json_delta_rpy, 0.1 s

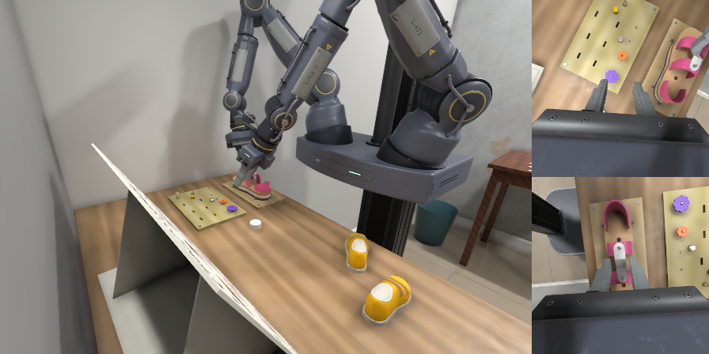R 308 -275 878, 0 39 -92, 100 0 1, 28. L 410 -144 897, 20 -46 -87, -92 -39 0, 39. Base. Camera 767 447 1173, -55 -75 -37, -81 59 2

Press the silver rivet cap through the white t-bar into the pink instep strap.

{"right": {"position": {"x": 0.1, "y": -0.5, "z": 22.1}, "rotation": {"roll": 0.5, "pitch": -0.1, "yaw": -1.9}}, "left": {"position": {"x": 5.3, "y": -13.0, "z": -3.8}, "rotation": {"roll": 0.1, "pitch": -0.3, "yaw": -4.2}}}
